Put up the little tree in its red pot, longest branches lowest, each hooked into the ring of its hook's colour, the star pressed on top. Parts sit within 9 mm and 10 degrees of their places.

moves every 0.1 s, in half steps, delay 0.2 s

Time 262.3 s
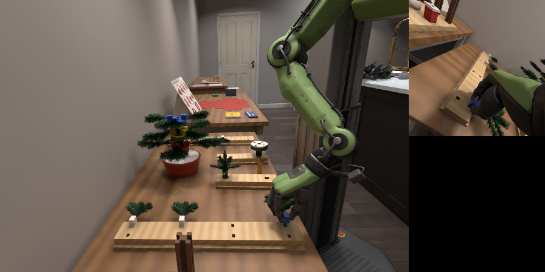C519 R545598369495600504400495506009t515534624i524558626m506558625r490540561e556503419

R514460485504492505500
R528452468512484505500
R545446445522474504500r500501499
R555444430530468503500
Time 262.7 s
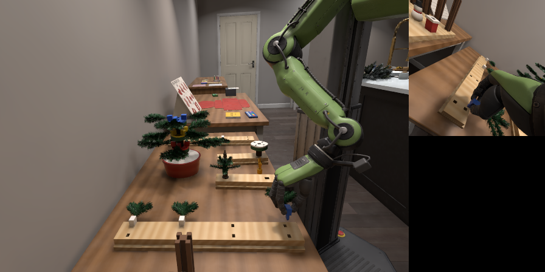C519 R546591367493600504400492503009t515534624i524558626m506558625r490541558e553500419

R562440422534464502500
R563436420534462499500r500501499
R563432420533462498500
R562428422530462495500
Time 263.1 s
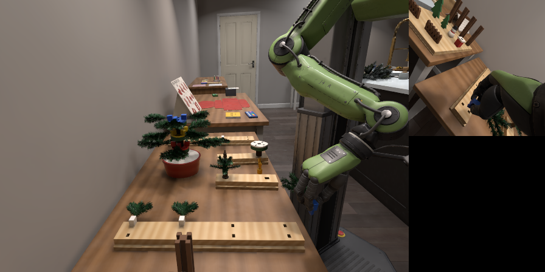C519 R556579355488597521402492480009t515534624i524558626m506558625r490542557e556503410

R559430422526462493500
R556430421519462491500
R553432418512460489500
R552434417505460490500
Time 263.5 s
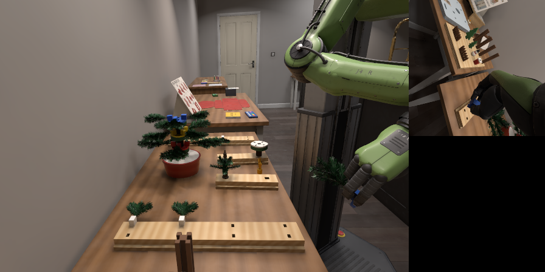C519 R569564339483591537412502453009t515534624i524558626m506558625r490543556e563505396

R549434414499462490500
R547434414492464491500
R542438418488466492500
R539440426486470493500
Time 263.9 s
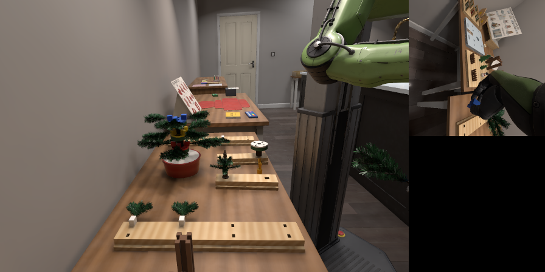C519 R579550321478591536429510431009t515534624i524558626m506558625r490543556e568505384

R531448438488476495500
R523458453489480496500
R512476474
R503492492497496500500
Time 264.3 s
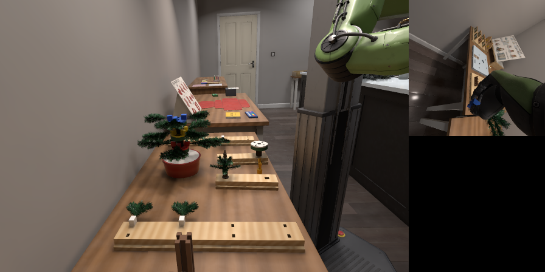C519 R587538304476594523446507416009t515534624i524558626m506558625r490543556e572503376

hold
hold
R501500502 B500500499
B500500494
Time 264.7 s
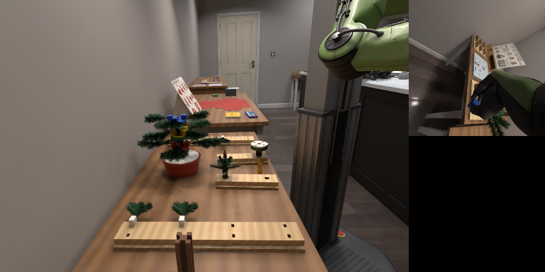C519 R588535301475595519450504413009t515534624i524558626m506558625r490543556e572502374

B500500486
B500500477
R498500501 B500500470
B500500464
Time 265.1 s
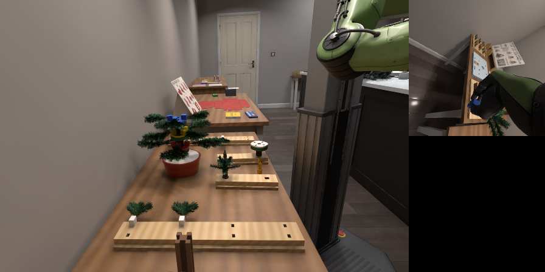C519 R586535302476595519449504414009t515534624i524558626m506558625r490543556e571502375

R498500501 B500500457
B500500450
B500500444
R498500501 B500500439
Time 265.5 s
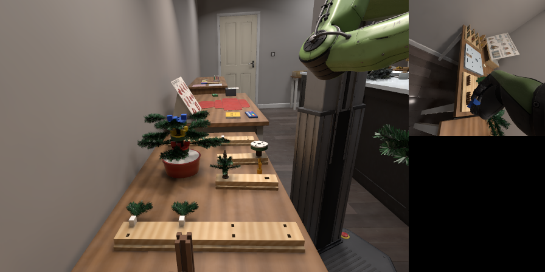C519 R571535308478595522440504420009t515534624i524558626m506558625r490543556e564502383

B500500434
B500500429
R500500500500502500500 B500500425
B500500421
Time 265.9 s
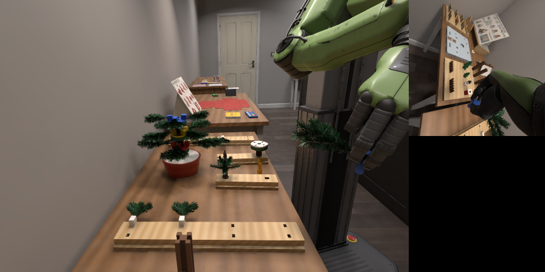C519 R547535322482595525427504432009t515534624i524558626m506558625r490543556e553502397

B500500418
R500498503 B500500415
B500500414
B500500412
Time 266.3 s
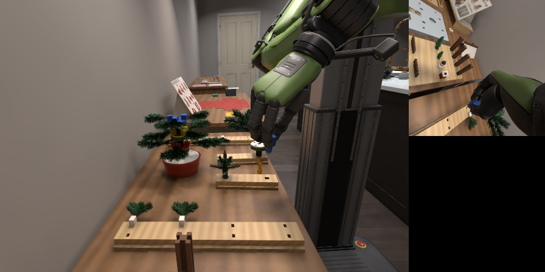C519 R520535346488595529413504450009t515534624i524558626m506558625r490543556e543502417

B500500413
B500500412
B500500414
B500500416
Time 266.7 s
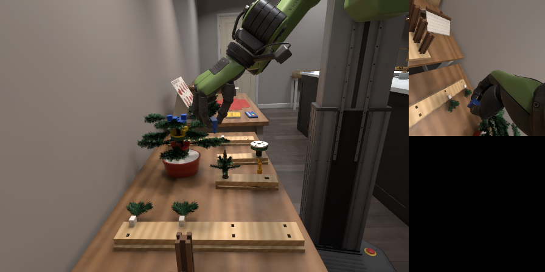C519 R498535379496595531404504474009t515534624i524558626m506558625r490543556e538502442

B500500418
B500500420
B500500424
B500500428
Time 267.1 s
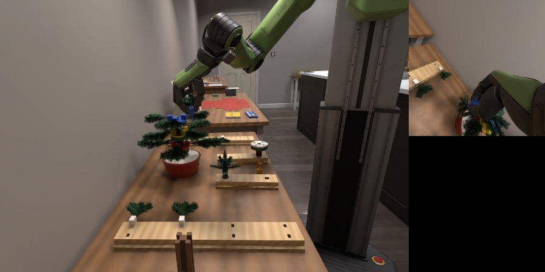C519 R485535415504595531400504498009t515534624i524558626m506558625r490543556e539502467

R502500499 B500500433
B500500439
B500500444
B500500450
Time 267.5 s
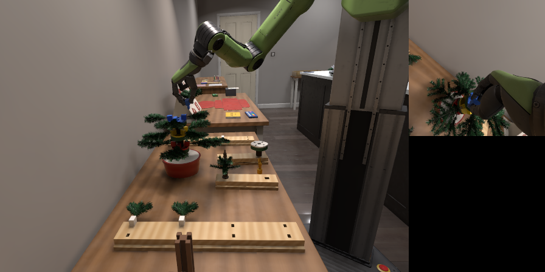C519 R481535449510595529402504520009t515534624i524558626m506558625r490543556e545502488

B500500457
B500500464
R499498498 B500500471
B500500477
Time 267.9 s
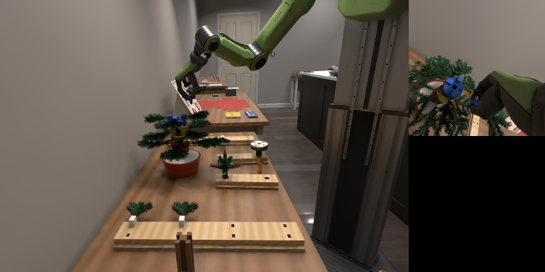C519 R483535472514595527406504534009t515534624i524558626m506558625r490543556e552502501

B500500485
R500500497500498500500t501518494i498490496 B500500493
hold
hold
